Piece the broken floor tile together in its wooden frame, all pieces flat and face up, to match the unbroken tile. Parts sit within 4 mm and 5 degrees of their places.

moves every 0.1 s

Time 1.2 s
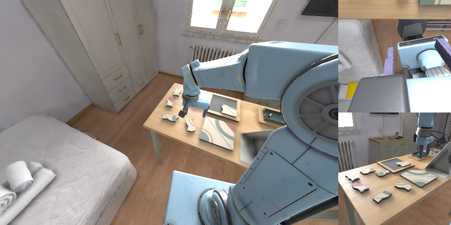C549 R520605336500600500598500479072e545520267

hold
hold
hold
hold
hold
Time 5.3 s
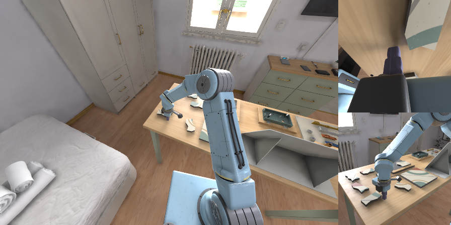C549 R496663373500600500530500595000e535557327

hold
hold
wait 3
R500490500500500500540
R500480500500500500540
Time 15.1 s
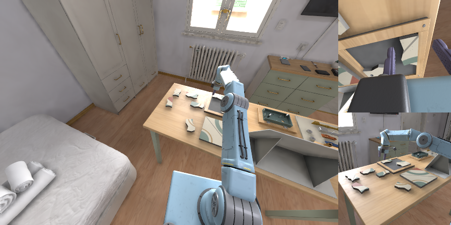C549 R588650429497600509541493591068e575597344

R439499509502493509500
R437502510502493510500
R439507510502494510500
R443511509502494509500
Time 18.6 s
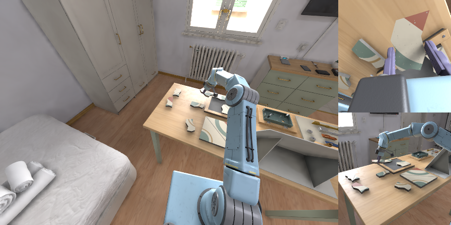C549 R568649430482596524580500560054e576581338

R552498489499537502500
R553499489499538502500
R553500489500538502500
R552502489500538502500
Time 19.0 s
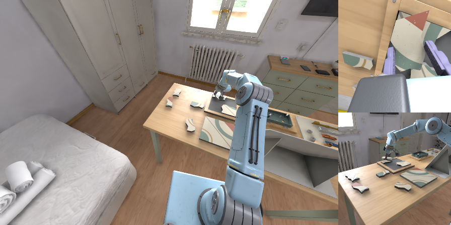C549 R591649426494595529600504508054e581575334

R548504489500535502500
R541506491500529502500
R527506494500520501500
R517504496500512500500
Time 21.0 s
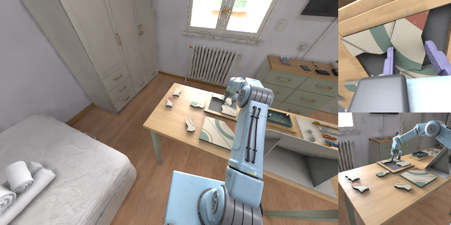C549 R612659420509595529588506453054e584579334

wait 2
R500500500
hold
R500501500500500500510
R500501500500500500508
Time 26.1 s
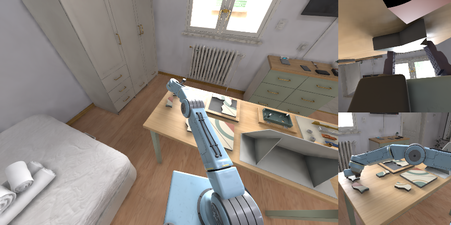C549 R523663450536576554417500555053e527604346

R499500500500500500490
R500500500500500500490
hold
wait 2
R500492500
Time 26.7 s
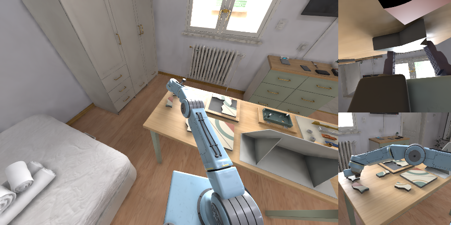C549 R523663450536576554417500555053e526604346

R500484499
R502477494
R503476488
R506482480500501501500e510456490
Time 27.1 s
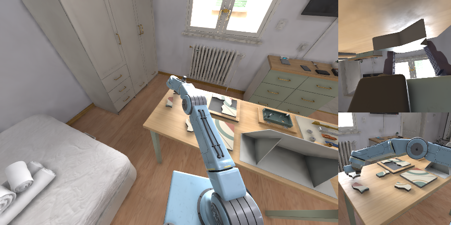C549 R524655447536576554417500555053e527594344

R507490473
R509496467
R510502462500501500500
R511508460
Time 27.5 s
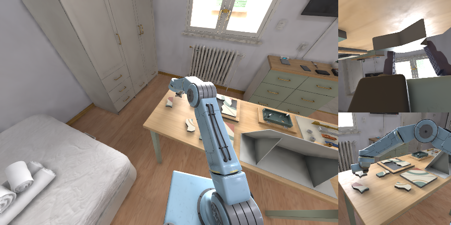C549 R527653435536576554417499556053e530575338

R512512459
R511514460500501500500
R508515469
R505514480
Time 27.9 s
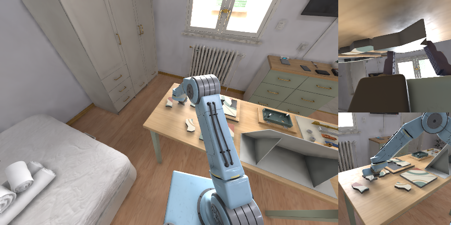C549 R532659417536576554418499557053e527565331

R503512490
R501508497
R500505500
R500504500
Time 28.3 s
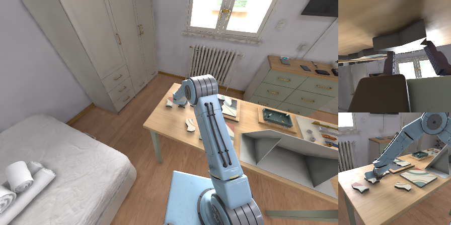C549 R533663414537576553418499557053e526566331

hold
hold
R500501500500500500510
R500501500500500500509
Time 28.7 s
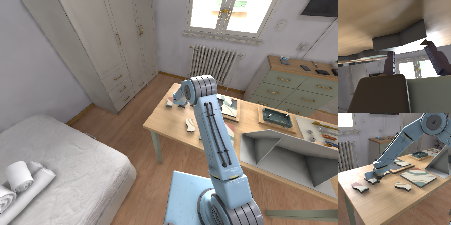C549 R533663414537576553418500557054e526566332

hold
hold
R500498500
R501492500
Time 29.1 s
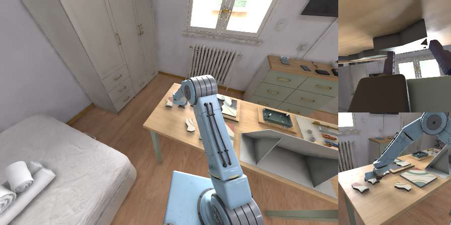C549 R533663414537576553418499557062e526566331

R501485500500501501506
R499481501501504504500
R497480502502509508500
R497482502503516512500
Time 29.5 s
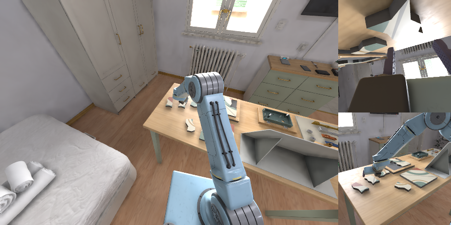C549 R532656414535578552422494562068e529562329

R497483502504522517500
R496484502505526520500
R496485503505530522500
R495492503504531522500
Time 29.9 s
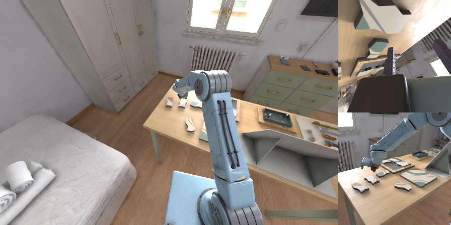C549 R531648416530585544463468587068e534559329

R495498503504532520500
R495501503503533519500
R495501503503533519500
R496502503502534518500
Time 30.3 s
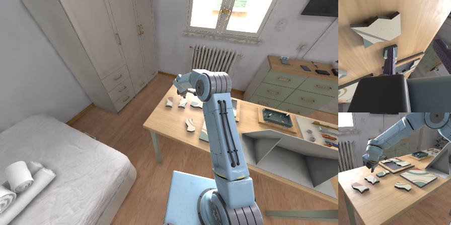C549 R529648417525590536513460591068e536562331

R495502503501533517500
R494501503501535516500e504510507
R495501502500534515500e503510507
R495501502500535515500
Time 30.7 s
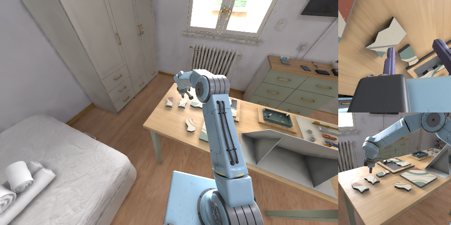C549 R526649418517595525570471565068e537566334

R496501503499535513500
R495501503498536512500
R495501503498536511500
R495501502497536510500
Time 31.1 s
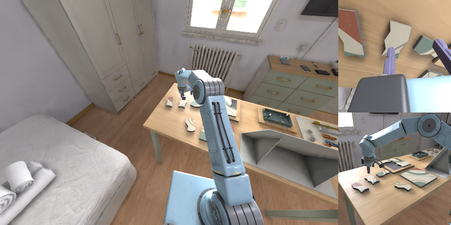C549 R524649419510598515598487517068e535571336

R495502502496536510500
R495504503496536509500
R496506503495536507500
R496510502495532506500
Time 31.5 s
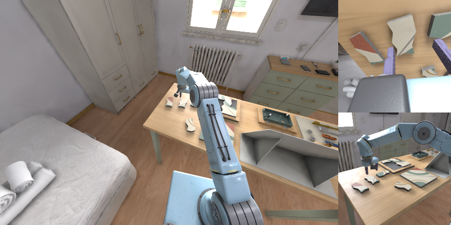C549 R522651420504600505595498470068e533579340

R496512502496526505500
R497511501497517503500
R499508501498509501500
R500504500
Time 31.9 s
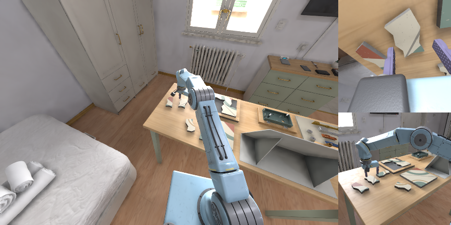C549 R521655421500600500583500444068e533585342

R500501500500501500500
hold
hold
R499509501
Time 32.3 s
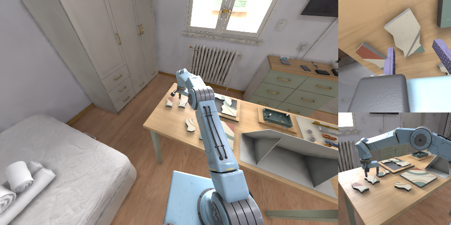C549 R521656421500600500582500443068e533585342

R498517502
R498518502
R499513500500500500460
R501506499500500500460
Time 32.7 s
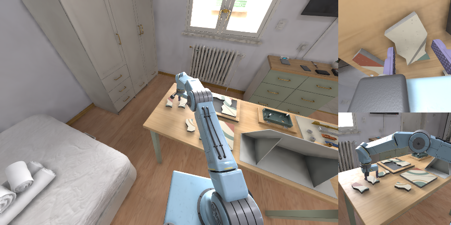C549 R520662421500600500582500443066e532589344

R502503499500500500460
R502500499500500500460
R501500499500500500490
R500500500500500500490
R500500500500500500490
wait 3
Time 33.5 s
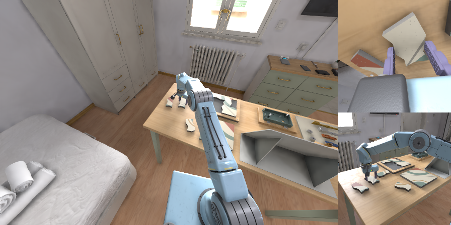C549 R521663421500600500582500443053e533589344

R500492500
R501484500500499500500
R507477500500496500500
R515476499500491500500
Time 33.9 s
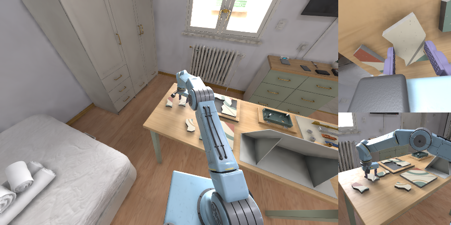C549 R522657421500600500584500446053e534586343

R530479498499483499500
R544484496499476499500
R556490495499470499500
R562492495500465498500
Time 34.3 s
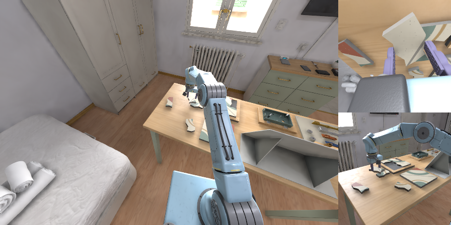C549 R539650419501600499597499477053e544578341

R564495495500464498500
R565499495500464498500
R565501495500463498500
R563503495501464498500
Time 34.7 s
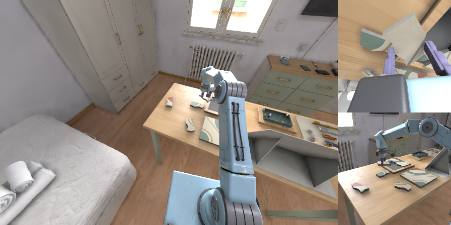C549 R567649417504600501595496532053e562575339

R558505495501467498500
R549506496501472498500
R534506498501481499500
R520505498500488500500
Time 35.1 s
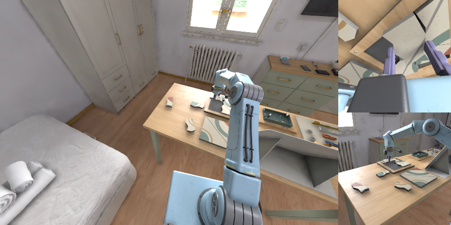C549 R589652415504600504574494567053e575577337

R509503499500494499500
hold
hold
R500499500
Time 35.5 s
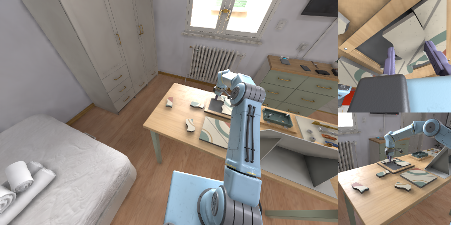C549 R591653415505600504570494571053e577578336

R500500500
R501505500501500501500
R501509500
R501509500
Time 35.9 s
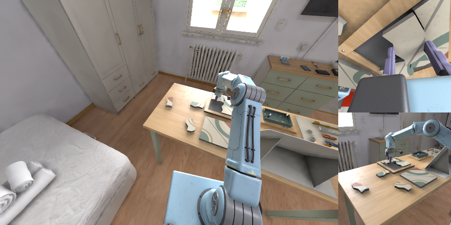C549 R591656415504600504570494571053e577578336

R500506501
R502504501
R503502501
R502503500
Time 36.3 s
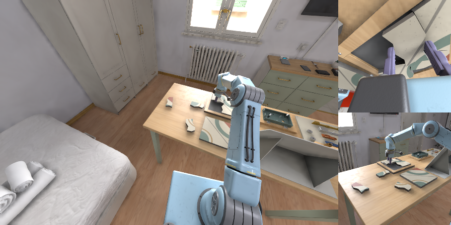C549 R592657416504600505570494571053e578580337

R501504500
R500504500
R499503500
R499502500
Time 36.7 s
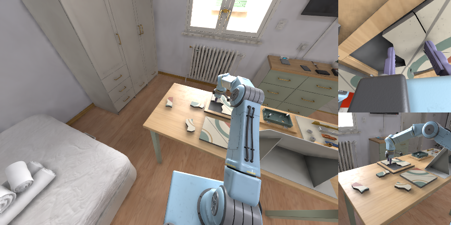C549 R592659415504600504570494571053e578581337

R499502501
hold
hold
R500500500500500500510
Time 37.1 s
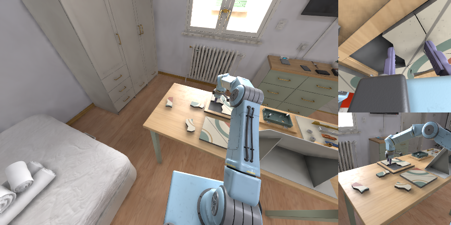C549 R592660416504600505570494571053e578581338

R500500500500500500508
hold
hold
R500499499
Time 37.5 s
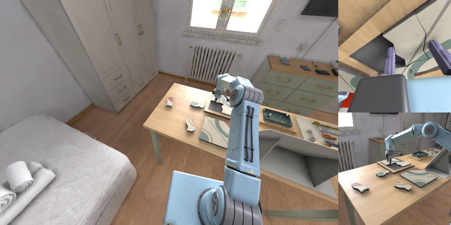C549 R592660416504600505570494571061e578581338

R500494499
R499487499500500500496
R495482496500501500500
R489480490500502500500
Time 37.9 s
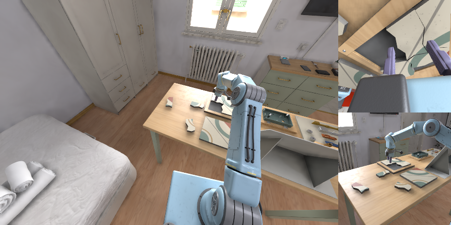C549 R591655415504600505571494571057e577578336

R478483481500505501500e495469485
R468490472499507501500
R460495464499508501500
R452498458499509502500
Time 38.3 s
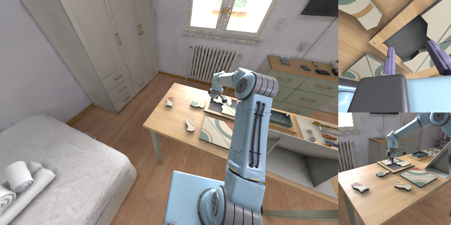C549 R575650401503600504578495562057e573562329

R452499456499509502500
R452500458499509501500
R452500457499510501500
R452501457498510501500
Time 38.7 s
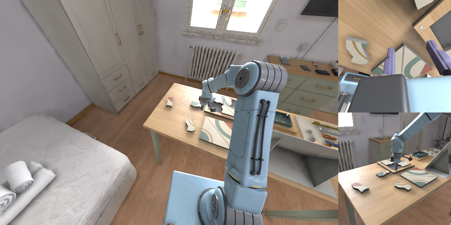C549 R554650382502600503586497550057e562548319

R453502458498509501500
R453505459499509501500
R456508461499509501500
R464511468499507501500
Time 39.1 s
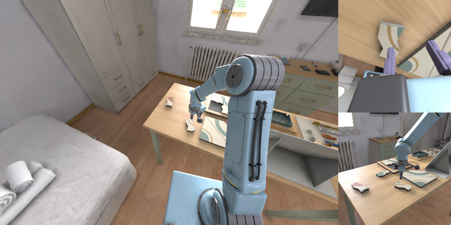C549 R537652366501600501592499539057e550541313

R475510478499505501500
R484508486499503501500
R492505493
hold
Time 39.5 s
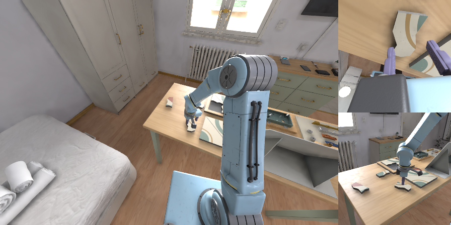C549 R529655359500600500594500534057e545540312

hold
hold
R500510500
R500519499500500499500
R500518499
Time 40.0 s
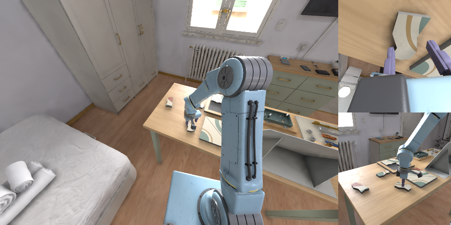C549 R529659359500600500594500534057e544542314

R500513500500500500460
R502506501500500500460
R502502501500500500460
R501500500500500500460
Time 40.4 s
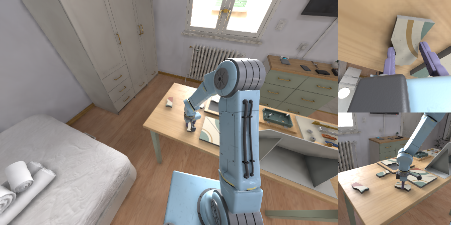C549 R529663359500600500594500534043e544544316

R501500500500500500490
R501500500500500500490
R500500500500500500490
hold
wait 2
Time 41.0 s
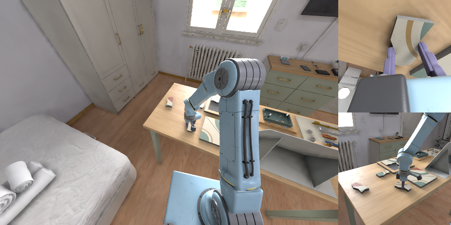C549 R529663359501600500594500534042e544544316

R500492500
R500484500
R503478502500504500500
R506476504500509500500
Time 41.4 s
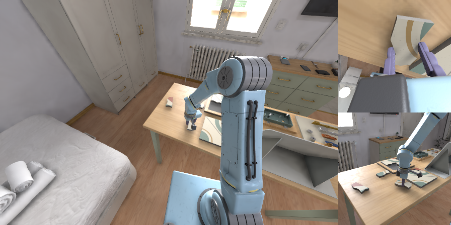C549 R530657360500600500595500532042e545541313

R513479507500518500500
R518484510500526501500
R522489514500533501500
R525492515500537501500
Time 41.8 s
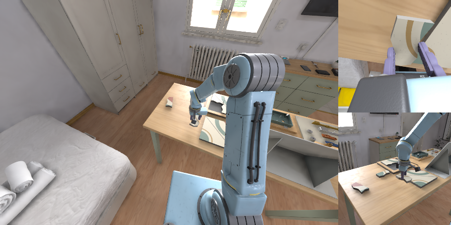C549 R537650364499600500600501496042e546539310

R526496515500540501500
R527498515500539500500
R526499515500538500500
R526500516501539500500
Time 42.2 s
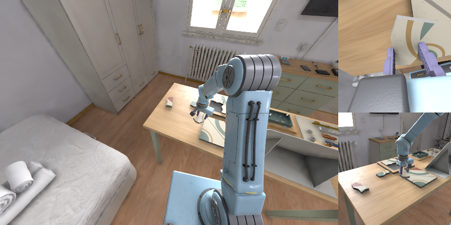C549 R548649370499600501580502440042e547540312

R527500515501539501500
R526499515501538501500
R527499516501539500500
R526500515501539500500
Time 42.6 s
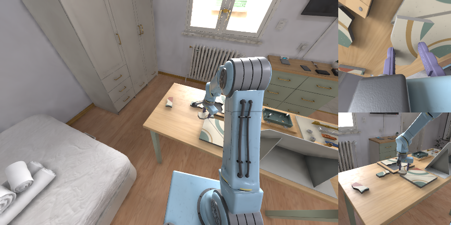C549 R560649377499600503533503406042e547544316

R527499515501539500500
R527499515501539500500
R526499515501539500500
R526499515501539500500
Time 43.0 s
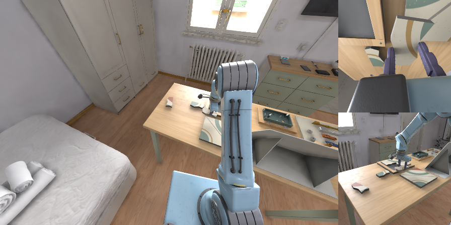C549 R572648384501600504474504404042e545549321

R527500515501539500500
R527500515501539500500
R527499515501539499500
R527499515500539499500
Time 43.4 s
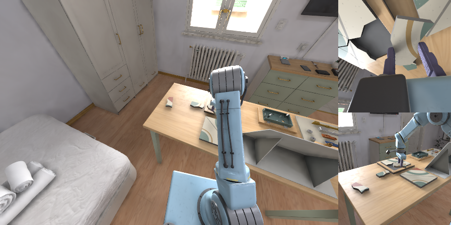C549 R582648390503600504429505430042e544557328

R526502514500538499500
R527504514501538499500
R524506513501535499500
R521507511501530499500
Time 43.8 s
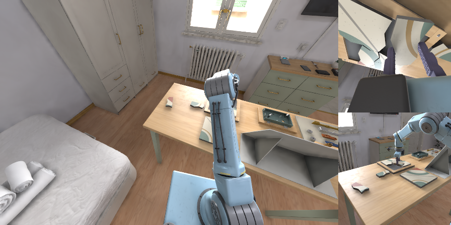C549 R593649396506600501402507480042e546568336

R514507508501521500500
R508505504500513500500
R504502502500506500500
hold
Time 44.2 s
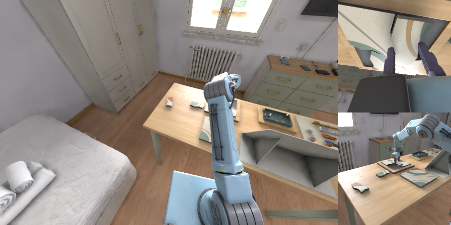C549 R599652399507600499401507509042e548574339

hold
hold
R499505500
R499510501500500501500
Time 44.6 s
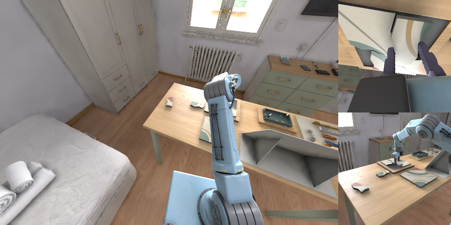C549 R599653399507600500401507509042e548574339

R499510501
R501507500
R502504500
R502502502
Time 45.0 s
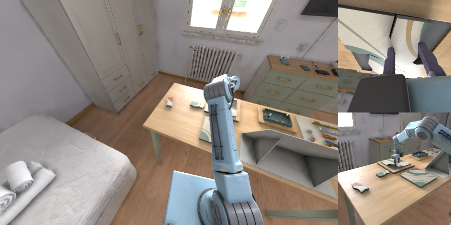C549 R599656399506600500401506509042e548576340

R501502502
R500504500
R500505500
R500504500
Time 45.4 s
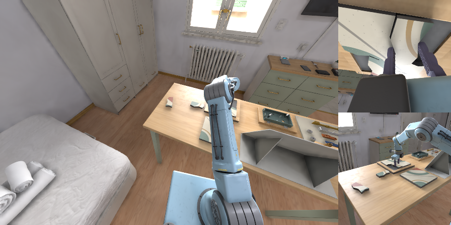C549 R599658400506600500401506509042e549578341

R500502500
hold
hold
R500501500500500500510
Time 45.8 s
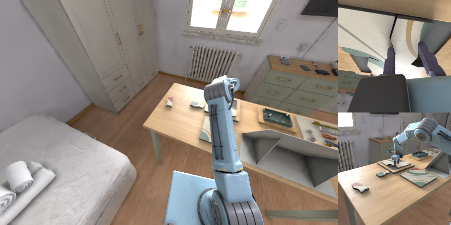C549 R600659400506600500401506509042e549578341

R500501500500500500509
R500500500
hold
R501497500
